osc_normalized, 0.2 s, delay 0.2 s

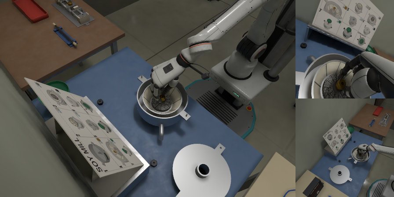R 625 -74 131, 1 0 -100, 94 -35 1, 0, tips 5 55 176, 39 84 178, 10 63 99, -14 59 88, -31 58 80. Base. Camera 1032 284 888, -37 -42 -83, -78 62 4

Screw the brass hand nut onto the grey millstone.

[0.000, 0.000, 0.000, 0.000, 0.000, 0.000, 1.00, 0.022, 0.002, -0.009, -0.016, 0.005, -0.005, 0.000, 0.000, 0.000, 0.000, 0.000, 0.000, 0.000, 0.000, 0.000, 0.000, 0.000, 0.000]
